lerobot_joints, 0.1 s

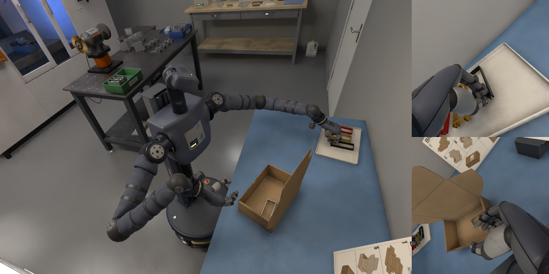R joints 40 66 -17 136 81 -69 120, 444 -156 1040, 14 92 -36, 79 -32 -52, 34, tips 15 23 125, 21 71 126, 4 71 125, -12 72 122, -28 73 109. L joints 46 59 -34 72 56 -49 11, 662 524 840, 20 3 -98, -97 -14 -21, 0, tips 16 -40 124, 23 -54 125, 8 -52 126, -10 -40 64, -21 -40 57. Torso joints 590. Base. Camera 748 -549 1783, -52 52 -67, 77 62 -12
{"right_j1.pos": 39.7, "right_j2.pos": 66.0, "right_j3.pos": -17.0, "right_j4.pos": 136.5, "right_j5.pos": 80.7, "right_j6.pos": -69.1, "right_j7.pos": 120.1, "right_grip.pos": 35, "right_thumb_x.pos": 15.2, "right_thumb_y.pos": 22.7, "right_thumb_z.pos": 124.7, "right_index_x.pos": 21.1, "right_index_y.pos": 71.4, "right_index_z.pos": 125.8, "right_middle_x.pos": 3.8, "right_middle_y.pos": 71.0, "right_middle_z.pos": 125.4, "right_ring_x.pos": -12.2, "right_ring_y.pos": 71.8, "right_ring_z.pos": 122.0, "right_little_x.pos": -27.8, "right_little_y.pos": 73.1, "right_little_z.pos": 109.4, "left_j1.pos": 46.0, "left_j2.pos": 58.9, "left_j3.pos": -34.3, "left_j4.pos": 71.6, "left_j5.pos": 56.3, "left_j6.pos": -49.4, "left_j7.pos": 11.3, "left_grip.pos": 0, "left_thumb_x.pos": 15.6, "left_thumb_y.pos": -40.0, "left_thumb_z.pos": 123.9, "left_index_x.pos": 23.3, "left_index_y.pos": -53.5, "left_index_z.pos": 125.0, "left_middle_x.pos": 8.0, "left_middle_y.pos": -52.0, "left_middle_z.pos": 125.6, "left_ring_x.pos": -10.1, "left_ring_y.pos": -40.0, "left_ring_z.pos": 63.6, "left_little_x.pos": -21.0, "left_little_y.pos": -39.6, "left_little_z.pos": 57.1, "t1.pos": 589.6, "forward.pos": 0.0, "left.pos": 0.0, "turn_left.pos": 0.0}

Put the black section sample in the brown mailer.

{"right_j1.pos": 39.6, "right_j2.pos": 66.2, "right_j3.pos": -16.8, "right_j4.pos": 136.5, "right_j5.pos": 80.8, "right_j6.pos": -69.1, "right_j7.pos": 120.1, "right_grip.pos": 35, "right_thumb_x.pos": 15.3, "right_thumb_y.pos": 21.9, "right_thumb_z.pos": 124.6, "right_index_x.pos": 21.0, "right_index_y.pos": 71.6, "right_index_z.pos": 125.7, "right_middle_x.pos": 3.8, "right_middle_y.pos": 70.8, "right_middle_z.pos": 125.4, "right_ring_x.pos": -12.2, "right_ring_y.pos": 71.9, "right_ring_z.pos": 122.0, "right_little_x.pos": -27.8, "right_little_y.pos": 73.2, "right_little_z.pos": 109.4, "left_j1.pos": 47.2, "left_j2.pos": 59.6, "left_j3.pos": -33.9, "left_j4.pos": 72.7, "left_j5.pos": 56.5, "left_j6.pos": -51.4, "left_j7.pos": 11.5, "left_grip.pos": 0, "left_thumb_x.pos": 17.3, "left_thumb_y.pos": -59.7, "left_thumb_z.pos": 115.6, "left_index_x.pos": 21.0, "left_index_y.pos": -44.1, "left_index_z.pos": 121.1, "left_middle_x.pos": 5.6, "left_middle_y.pos": -41.4, "left_middle_z.pos": 120.0, "left_ring_x.pos": -10.1, "left_ring_y.pos": -40.0, "left_ring_z.pos": 61.3, "left_little_x.pos": -20.5, "left_little_y.pos": -39.6, "left_little_z.pos": 55.1, "t1.pos": 589.6, "forward.pos": 0.0, "left.pos": 0.0, "turn_left.pos": 0.0}
